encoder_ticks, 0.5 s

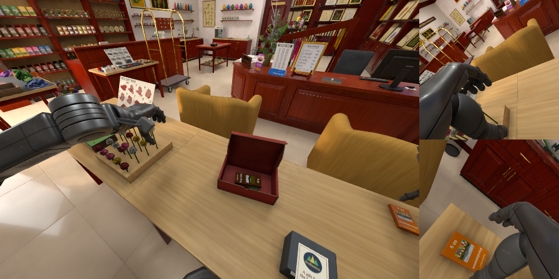R joints 53 76 -52 60 46 -91 100, 344 -753 903, 0 0 -100, -46 -89 0, 96, tips 15 -12 123, 21 102 125, 4 107 125, -12 107 122, -28 104 102. L joints 84 60 -60 131 52 -78 59, 467 188 1127, 37 -7 -93, -91 16 -37, 71, tips 16 -4 125, 21 -89 125, 4 -89 125, -12 -90 122, -27 -92 108. Torso joints 298. Base. Head 2 38. Camera 95 1 1399, 77 2 -64, 3 -100 0
2648,2914,1455,2730,2575,1009,3185,96,15,-12,123,21,102,125,4,107,125,-12,107,122,-28,104,102,3005,2730,1363,3543,2637,1155,2715,71,16,-4,125,21,-89,125,4,-89,125,-12,-90,122,-27,-92,108,298,0,0,2048,2067,2477

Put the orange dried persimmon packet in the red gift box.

2596,2879,1446,2687,2577,1075,3214,84,15,-2,124,21,99,125,4,101,125,-12,102,122,-28,101,104,3006,2729,1362,3543,2637,1154,2716,71,16,-4,125,21,-89,125,4,-90,125,-12,-90,122,-28,-92,108,298,0,0,2048,2068,2477
